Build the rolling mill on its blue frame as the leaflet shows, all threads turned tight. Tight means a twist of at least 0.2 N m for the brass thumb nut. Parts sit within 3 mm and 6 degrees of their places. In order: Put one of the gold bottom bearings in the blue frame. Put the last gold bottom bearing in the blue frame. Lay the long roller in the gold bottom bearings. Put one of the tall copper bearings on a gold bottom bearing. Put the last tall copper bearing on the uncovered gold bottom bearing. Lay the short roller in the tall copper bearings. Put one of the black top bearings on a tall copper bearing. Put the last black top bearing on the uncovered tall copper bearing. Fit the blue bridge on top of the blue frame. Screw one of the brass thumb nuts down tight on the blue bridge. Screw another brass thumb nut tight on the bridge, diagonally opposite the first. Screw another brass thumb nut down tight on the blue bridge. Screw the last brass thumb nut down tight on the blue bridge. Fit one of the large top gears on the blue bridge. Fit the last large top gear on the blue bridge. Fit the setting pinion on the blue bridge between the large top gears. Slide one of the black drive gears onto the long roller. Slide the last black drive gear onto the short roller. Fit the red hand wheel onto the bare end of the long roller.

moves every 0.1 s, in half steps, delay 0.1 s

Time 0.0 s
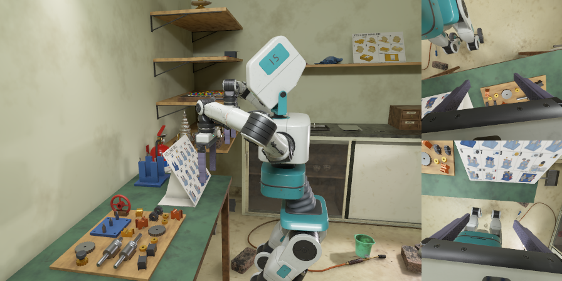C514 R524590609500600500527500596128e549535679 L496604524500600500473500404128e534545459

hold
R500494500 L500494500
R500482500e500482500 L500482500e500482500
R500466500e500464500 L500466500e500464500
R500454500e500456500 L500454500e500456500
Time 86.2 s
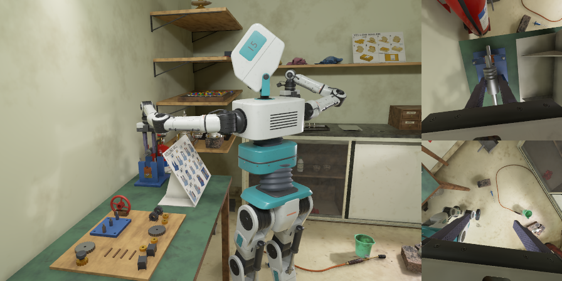C514 R623583713500600500586500551128e683549683 L411620667500600500598500481035e442565599

hold
hold
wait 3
L500512500
L500530500498500500500
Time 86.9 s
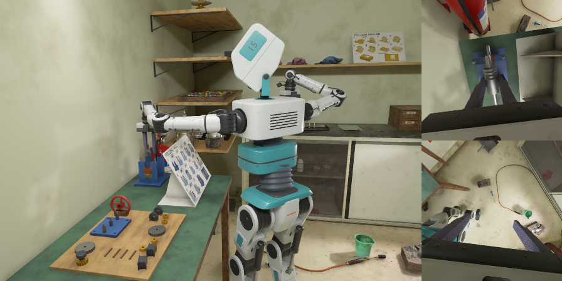C514 R623583713500600500586500551128e683549683 L411621667500600501598500481035e442566599

L498544500
L500548502
L500552498
L500548498
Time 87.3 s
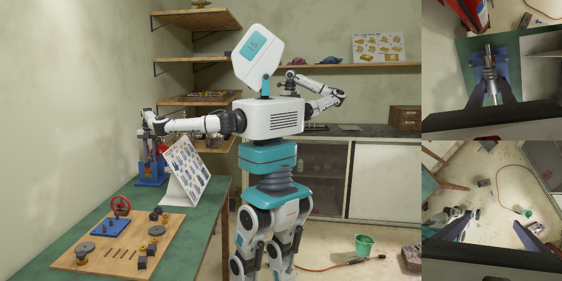C514 R623583713500600500586500551128e683549683 L411633667500600500598500481035e443570600

L500534498
L502520500
L502512502
L500508500
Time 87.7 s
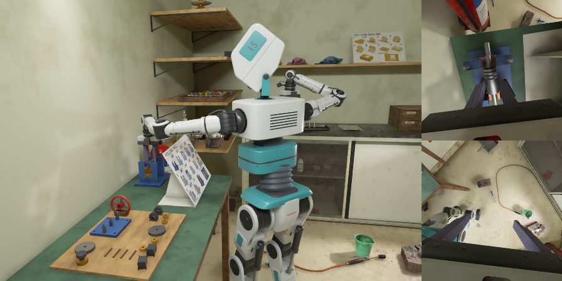C514 R623583713500600500586500551128e683549683 L411640667500600500598500481035e443573599

L500502498
hold
hold
L500496500
hold
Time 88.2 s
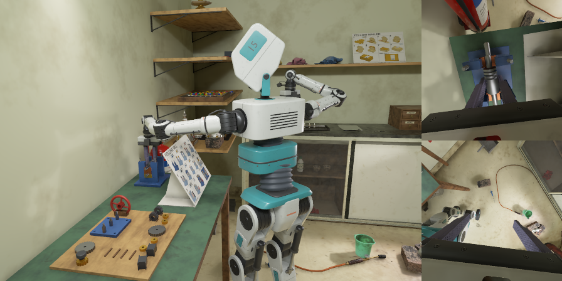C514 R623583713500600500586500551128e683549683 L411640667500600500598500481035e443573599

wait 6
L500500500500500500513
hold
hold
hold
hold
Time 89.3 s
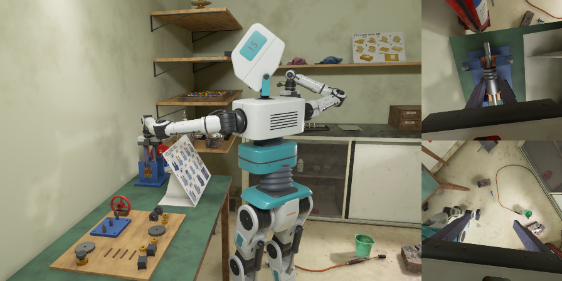C514 R623583713500600500586500551128e683549683 L411640667500600500598500481047e443573600

hold
L500496500
L500480498
L500460498
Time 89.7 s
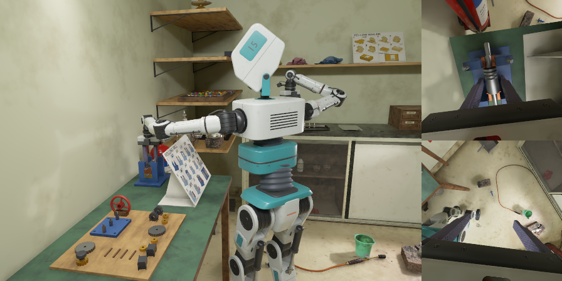C514 R623583713500600500586500551128e683549683 L411639667500600500598500481048e443573600

L500436498
L499420492
L498432470500498500500
L496454444
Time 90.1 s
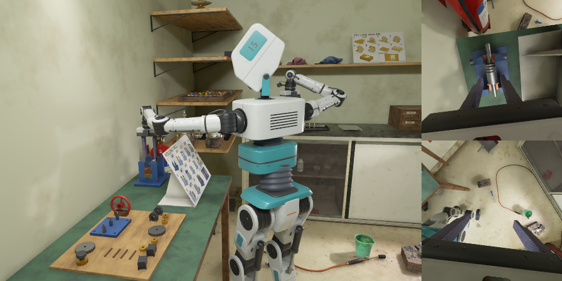C514 R623583713500600500586500551128e683549683 L410625665500600500598500481048e442568599

L491474416500496500500
L490482396500494500500
L491486384500494498500
L490488380
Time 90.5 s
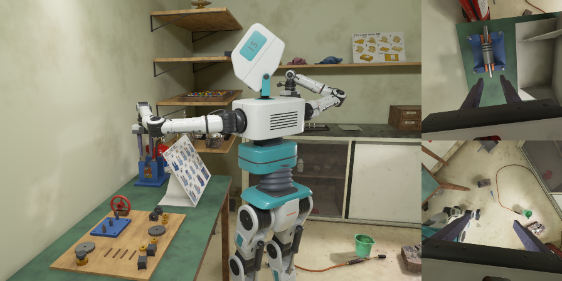C514 R623583713500600500586500551128e683549683 L408618642499600501599501486048e439565575

L494490380498496498500
L499494382498494498497
L503498381500494498500
L506502379500496498500
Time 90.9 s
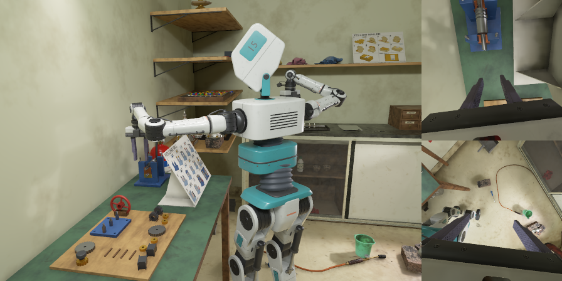C514 R623583713500600500586500551128e683549683 L408617619500600500599500489048e442564557

L511506381500496498500
L517510382500494498500
L521514384498494500500e561480411
L523516384498494500500
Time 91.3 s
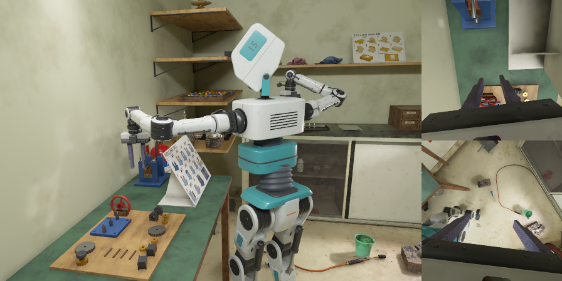C514 R623583713500600500586500551128e683549683 L411619589500600500600500493045e456558529

L523516386
L525516384500496498500
L525516384500494498500e579486440
L525518384500494500500e576492450
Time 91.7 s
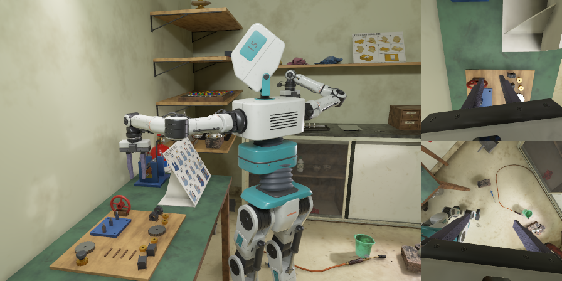C514 R623583713500600500586500551128e683549683 L417623564500600501600500497045e473553514

L523518384500494500500e573496458
L525518384e573494464
L525518384498496500500e570496470
L525516384498494500500e562500477
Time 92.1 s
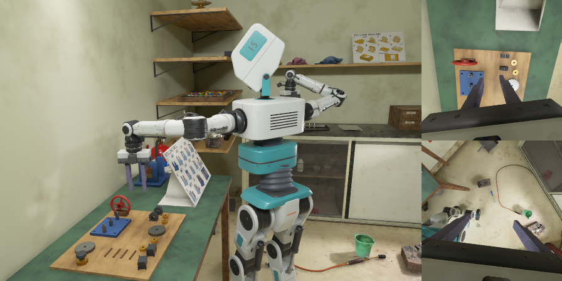C514 R623583713500600500586500551128e683549683 L422627541500600501600500500045e486552507

L525516386498494498500e557504481
L525518386500494498497e549506486
L525520386500494500497e545510488
L527522385e539512491
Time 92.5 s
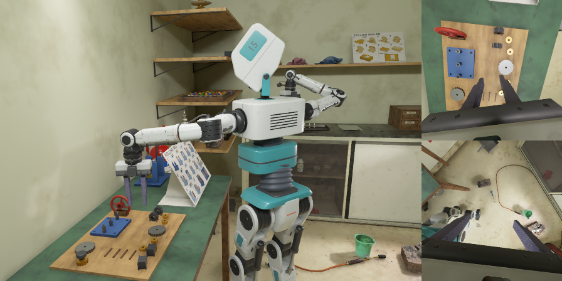C514 R623583713500600500586500551128e683549683 L428631512500600501600499505045e501554502

L529524385498496500500e532512493
L529526387498494500500e528512496
L529528389498494500500e518520497
L531530389498494500500
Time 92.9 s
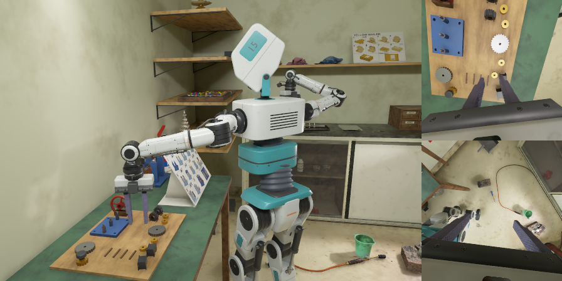C514 R623583713500600500586500551128e683549683 L435637487500600501600500509042e507558501

L532530395498496500500
L527530412498496500500
L514532447
L504532480
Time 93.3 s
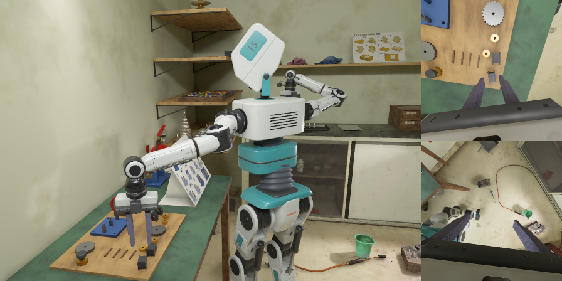C514 R623583713500600500586500551128e683549683 L440644468500600501599500512042e506563501

L500522496
L498512500
L498506500
hold
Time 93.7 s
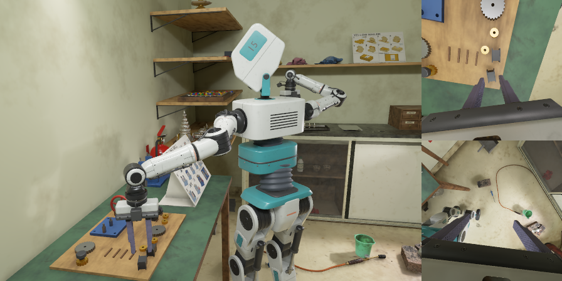C514 R623583713500600500586500551128e683549683 L440648468500600500599500512042e506564501

hold
hold
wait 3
L500518500
L498538500
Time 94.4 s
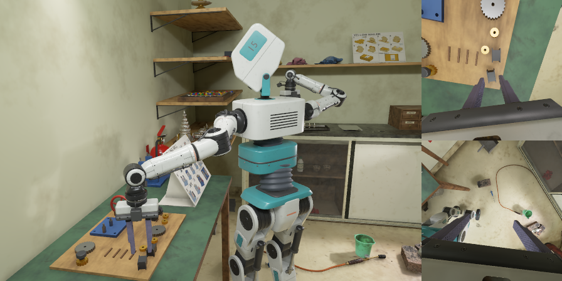C514 R623583713500600500586500551128e683549683 L440648468500600500599500512042e506564501

L498542500500498502500
L500534500
L500520500
hold
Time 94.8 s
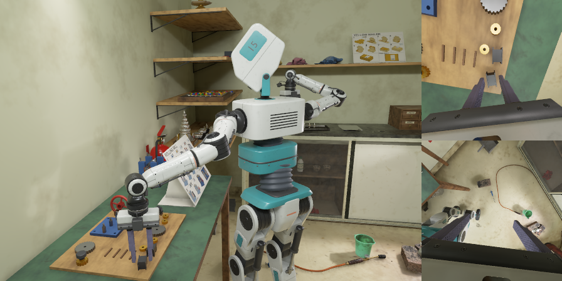C514 R623583713500600500586500551128e683549683 L440656468500600500599500513042e505568501

hold
L500498500500500500460
L500498500500500500460
L500500500500500500460
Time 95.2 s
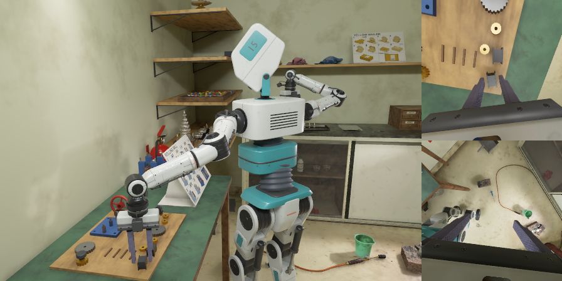C514 R623583713500600500586500551128e683549683 L440657468499600500599501512042e504569501

hold
L500500500500500500466
hold
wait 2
L500478500e502494498
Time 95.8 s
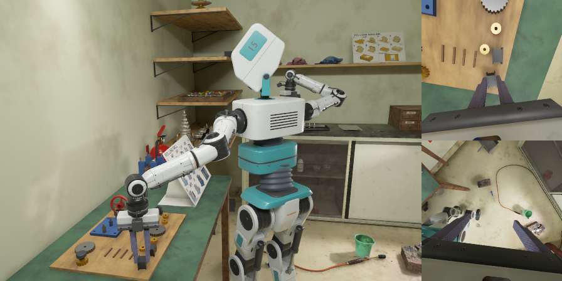C514 R623583713500600500586500551128e683549683 L440657468499600500599501512027e504569501

L498456506500502500500e506482496
L491452537500510500500e510472495
L480456572500520498500e510468497
L472458597500526498500e506470500
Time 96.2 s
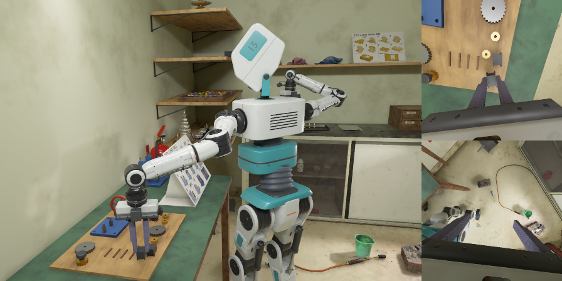C514 R623583713500600500586500551128e683549683 L438647476500600500600500505027e507563501

L467458611502528500500e494476500
L465458613502530500500e488474503
L467460615502532500500e474482504
L467458615502530498500
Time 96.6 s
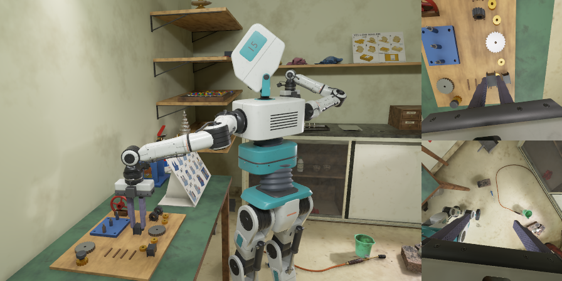C514 R623583713500600500586500551128e683549683 L430638501500600500598500481027e504558501

L465460615502530500500
L467464617502530500500e453490512
L469464617502530500500e449496514
L471464617502530498500e443492519
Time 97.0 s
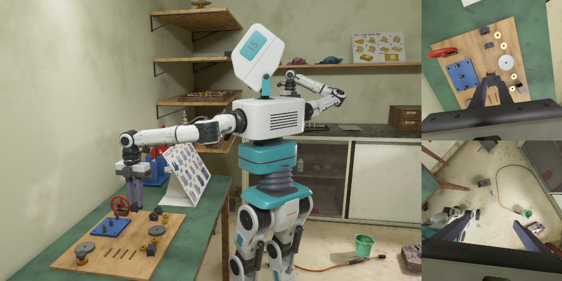C514 R623583713500600500586500551128e683549683 L423630527501600500591499459027e494555504

L473468616502532498500e434496525
L473472620500532500500e432498529
L475472620500530500500e429502536
L477474620502530500500e427506542
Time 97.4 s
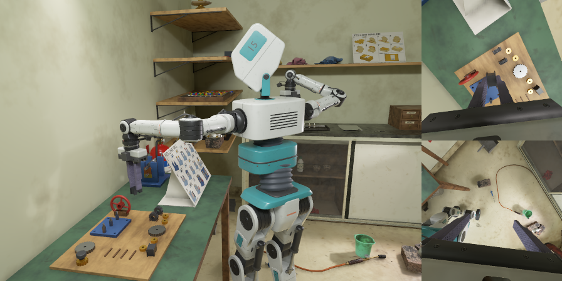C514 R623583713500600500586500551128e683549683 L418624550501600500581499441027e482554509

L478478622502530500500e424512550
L480480622502530500500e422516558
L482480624502530502500
L484482624502530502500
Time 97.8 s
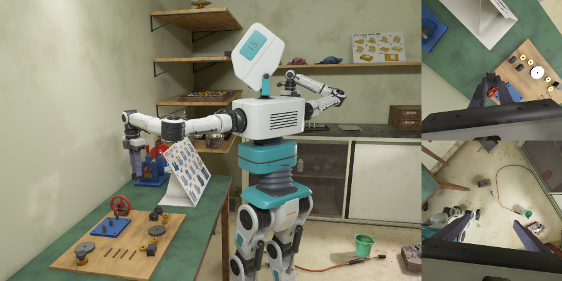C514 R623583713500600500586500551128e683549683 L413618580501600500563499422027e461557524

L484484624500530500500
L484486624500532500500
L486488624502532500500
L492488625502530502500
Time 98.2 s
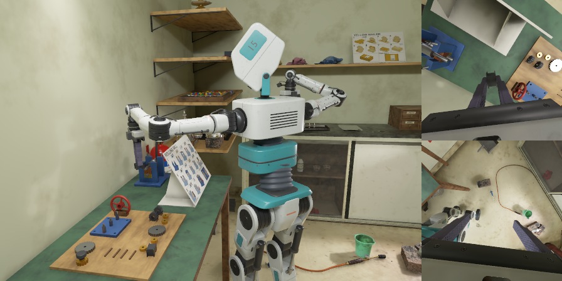C514 R623583713500600500586500551128e683549683 L409615608502600500542499409027e446561545

L494488625502530502500
L498490627502530502500
L502492626500530502500
L506494626500532502500
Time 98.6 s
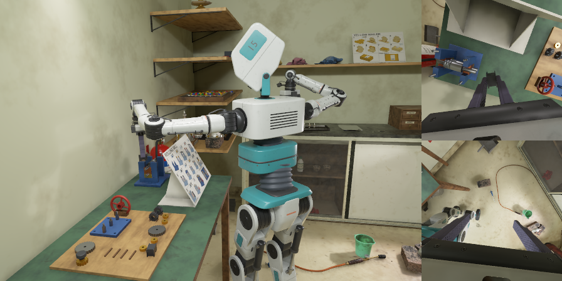C514 R623583713500600500586500551128e683549683 L409613636502600500520499402027e439564570

L510496626502532502500
L512498625502530502500
L514500623500530502500
L515500619500530502500
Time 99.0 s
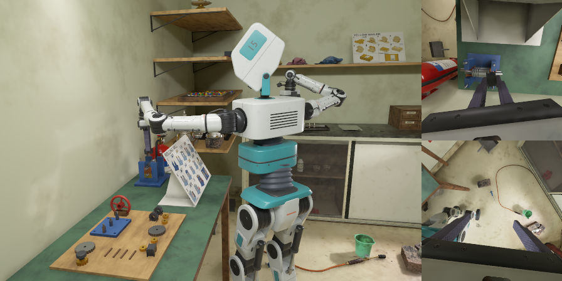C514 R623583713500600500586500551128e683549683 L412613663502600499496499400027e442563598

L513500609502526504500
L508512576502518504500
L503522538502510502500
L497522512
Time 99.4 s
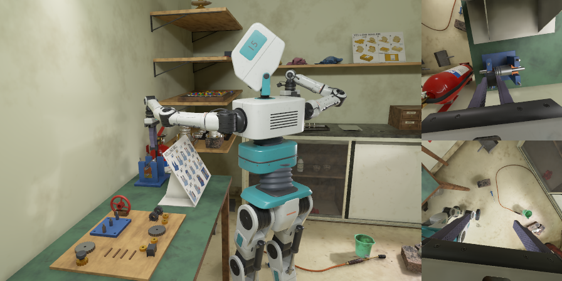C514 R623583713500600500586500551128e683549683 L414616681500600499482499402027e449561616

L498514502
hold
hold
hold
hold
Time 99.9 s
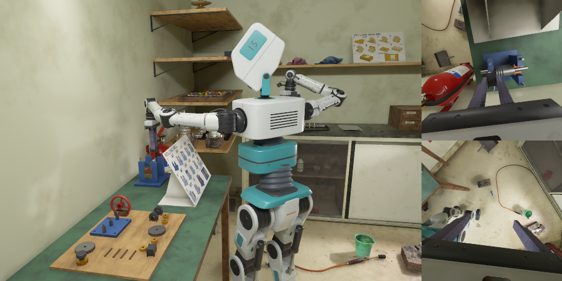C514 R623583713500600500586500551128e683549683 L414617681500600500481500402027e449562616

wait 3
L498514500
L496528500500498500500
L496532500
L498528498
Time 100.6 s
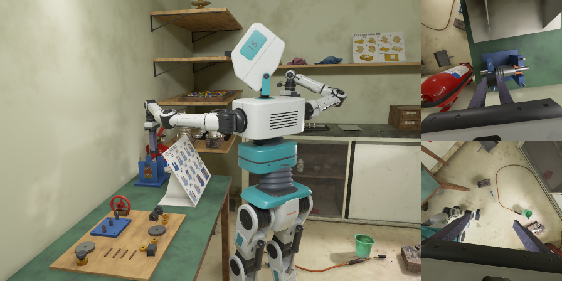C514 R623583713500600500586500551128e683549683 L413621681500600500482500402027e449564616

L500520498
L500512500
L500516500
L500524500
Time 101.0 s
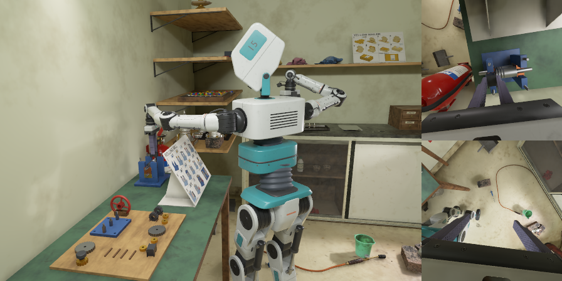C514 R623583713500600500586500551128e683549683 L413626681500600500482500402027e449566615

L500526500
L500524500
L500520500
L500514500
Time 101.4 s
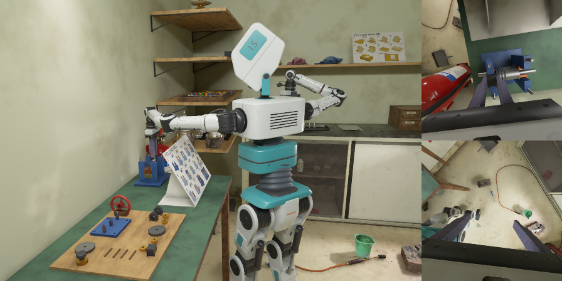C514 R623583713500600500586500551128e683549683 L413631681500600500482500402027e449568615

L500506500
hold
L498506500500500500500
hold
L500500500
hold
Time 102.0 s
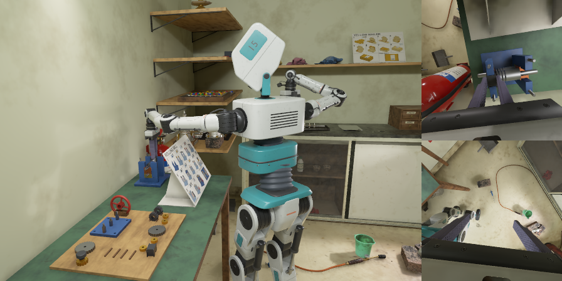C514 R623583713500600500586500551128e683549683 L413632681500600500482500402027e449569615

hold
hold
L500502500500500500510
L500502500500500500508
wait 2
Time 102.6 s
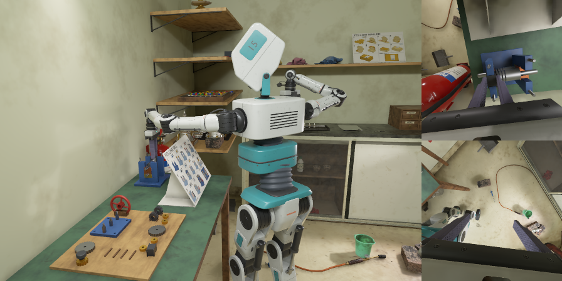C514 R623583713500600500586500551128e683549683 L413632681500600500482500402037e449569615

L500498500
L500486500
L500472500
L500450502
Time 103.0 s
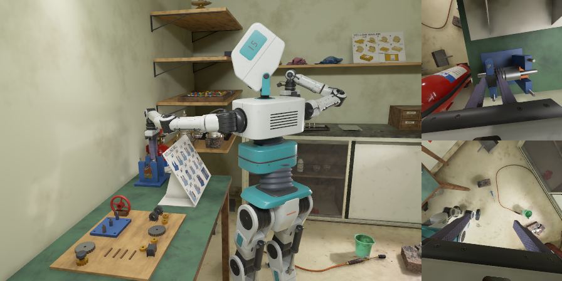C514 R623583713500600500586500551128e683549683 L413630681500600500482500402035e448567615

L500432500
L500434500
L500452500
L500476500
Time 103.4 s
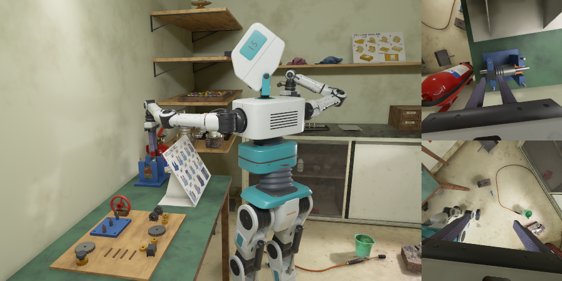C514 R623583713500600500586500551128e683549683 L413617681500600501482501402035e449561616

hold
hold
L500500500
B500500508
B500500524
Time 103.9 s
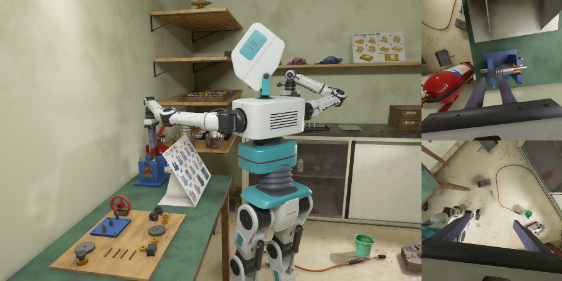C514 R623583713500600500586500551128e683549683 L413615681500600500482500402035e449561616

R498500500 L498500498 B500500539
L496502496 B500500544
R498500500 B500500536
R500500500 B500500518
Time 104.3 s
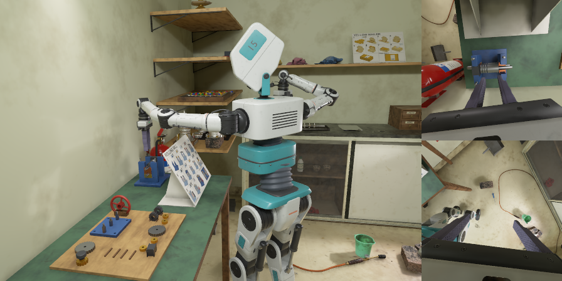C514 R609583718500600500580500560128e671549696 L404616661500600500494500400035e447561599

R504500500 L504498504
hold
hold
hold
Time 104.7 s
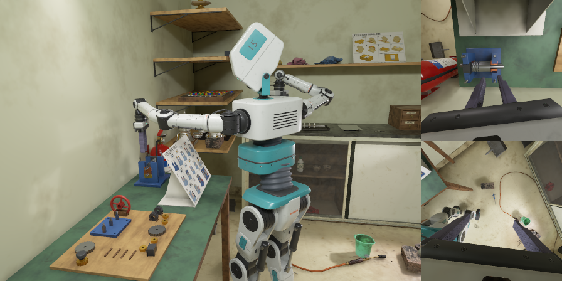C514 R607583719500600500579500562128e671549697 L404615659500600500495501400035e448561599

L501488488500498500500
L505478472500492500500
L511490439500484500500
L515508407500476500500
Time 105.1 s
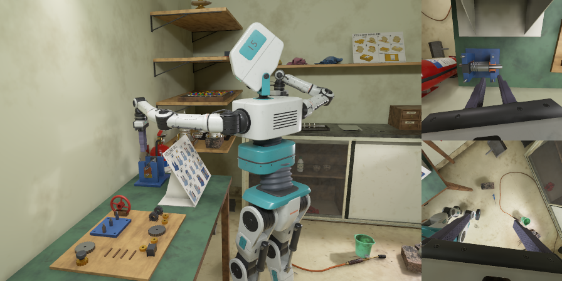C514 R607583719500600500579500562128e671549697 L404613656500600500498500400035e446560595

L518516387500472498500
L520516379500470498500
L523518377500468498500
L523518377500468498500
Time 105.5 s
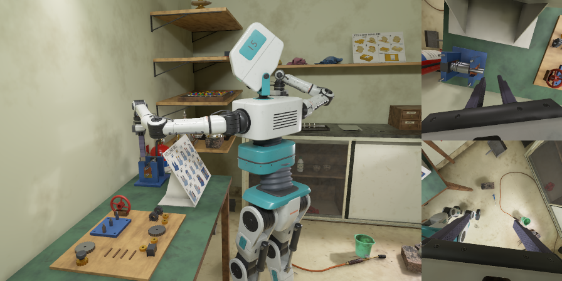C514 R607583718500600500579500562128e671549697 L408616629499600501521501402035e443565560

L521518377498468498500
L521518377498468498503
L523516377500468498500
L522516379500468498500
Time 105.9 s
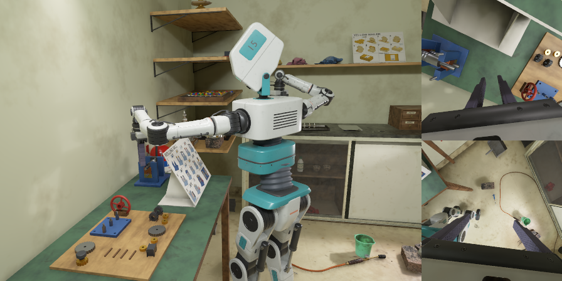C514 R607583718500600500579500562128e671549697 L413620602499600500544501410035e451563534

L524516379498468498500
L524518379498468498500
L524516379500468500500e574468422
L528516379500470500500e580468430
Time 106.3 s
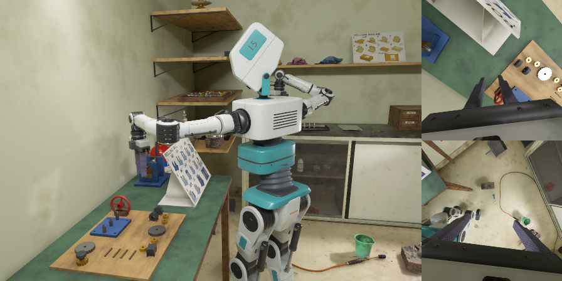C514 R607583718500600500579500562128e671549697 L418624575499600500565500424038e467555514

L530516381500470498500e581474438
L530518381500468498500
L530518383500468500500
L532516382498470500500
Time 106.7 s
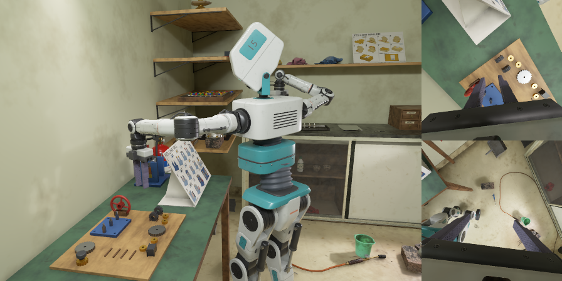C514 R607583718500600500579500562128e671549697 L425627549500600501581501442038e486549501

L532516382498470500500e580486470
L532516382498468500500e575492476
L534518382500468498500e567498482
L534520384500470498500e557500487
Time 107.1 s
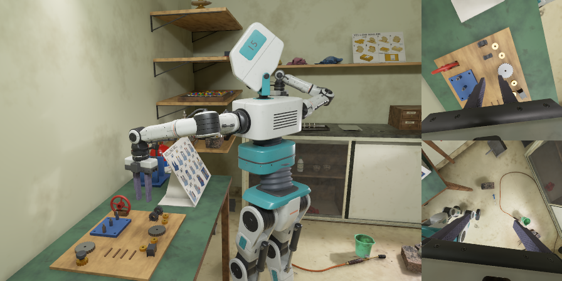C514 R607583718500600500579500562128e671549697 L432631523499600500593501463038e503547496

L534526386498470500500e551500491
L536532386498468500503e546504492
L536534392498470500500e536512494
L533534402498474500500e530520494
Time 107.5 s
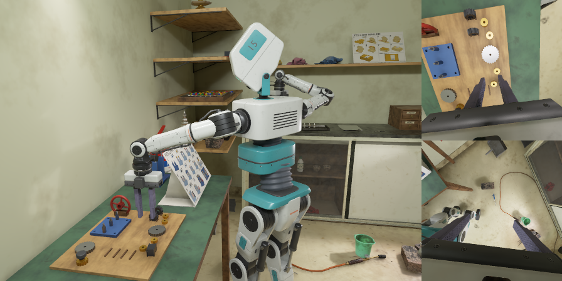C514 R607583718500600500579500562128e671549697 L440638497500600500599500486038e513549494

L521536435500482500500e512516497
L510536470500490500500e500516498
L502526492
L500516498
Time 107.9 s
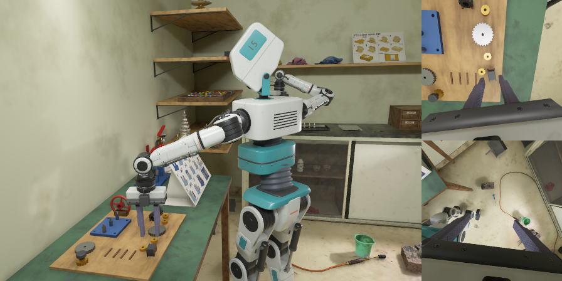C514 R607583718500600500579500562128e671549697 L444645485500600501600500498041e514552493

hold
hold
hold
hold
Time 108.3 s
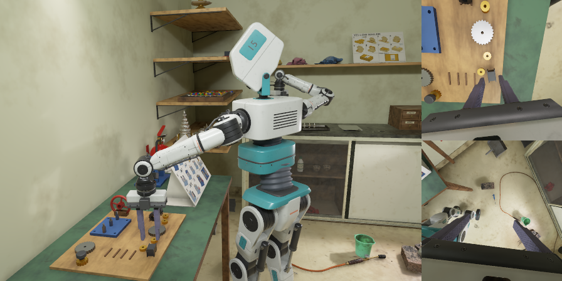C514 R607583718500600500579500562128e671549697 L444647485500600500600500498041e514553493

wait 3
L500522500
L500542500
L500546500
L500540500
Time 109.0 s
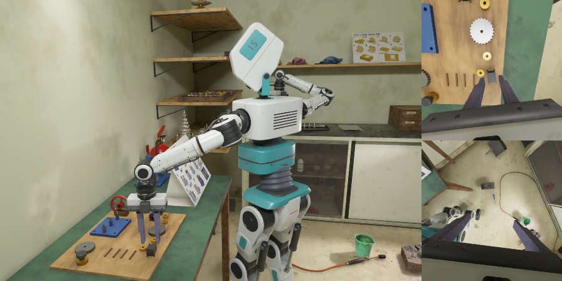C514 R607583718500600500579500562128e671549697 L444653485500600500600500498041e512556493

L500522500498500500500
L500506500
hold
L502500500500500500460
